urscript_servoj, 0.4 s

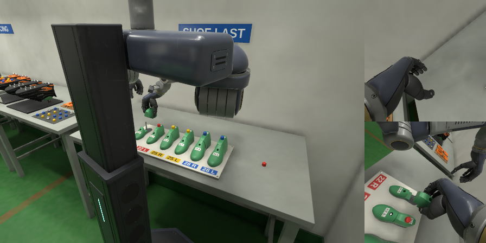R joints -27 90 -103 68 101 -41 -10, 277 308 123, 0 0 -100, -20 98 0, 30, tips 13 25 124, 21 70 125, 4 71 125, -12 67 121, -27 68 109. L joints 91 43 -39 98 48 -95 -20, 362 542 155, -1 0 -100, -98 -21 0, 60, tips 15 -9 125, 21 -84 125, 4 -84 125, -12 -85 122, -28 -87 109. Torso joints 592. Base. Camera -311 -438 545, 67 59 -45, 66 -75 0
servoj([-0.4684, 1.5667, -1.7943, 1.1928, 1.7570, -0.7240, -0.1768]) # right
rq_move(174) # right
set_thumb([0.013, 0.025, 0.124]) # right
set_index([0.021, 0.070, 0.125]) # right
set_middle([0.004, 0.071, 0.125]) # right
set_ring([-0.012, 0.067, 0.121]) # right
set_little([-0.027, 0.068, 0.109]) # right
servoj([1.5864, 0.7488, -0.6778, 1.7168, 0.8440, -1.6548, -0.3508]) # left
rq_move(95) # left
set_thumb([0.015, -0.009, 0.125]) # left
set_index([0.021, -0.084, 0.125]) # left
set_middle([0.004, -0.084, 0.125]) # left
set_ring([-0.012, -0.085, 0.122]) # left
set_little([-0.028, -0.087, 0.109]) # left
set_torso([0.592])
set_base([0.000, 0.000, 0.0000])

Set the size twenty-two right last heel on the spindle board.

servoj([-0.5680, 1.4856, -1.7610, 1.0612, 1.7760, -0.7289, -0.3103]) # right
rq_move(214) # right
set_thumb([0.015, 0.059, 0.111]) # right
set_index([0.020, 0.050, 0.119]) # right
set_middle([0.005, 0.059, 0.121]) # right
set_ring([-0.012, 0.062, 0.120]) # right
set_little([-0.027, 0.067, 0.109]) # right
servoj([1.5852, 0.7508, -0.6773, 1.7184, 0.8447, -1.6572, -0.3475]) # left
set_index([0.021, -0.085, 0.125]) # left
set_little([-0.027, -0.087, 0.109]) # left
set_base([0.000, 0.000, 0.0001])
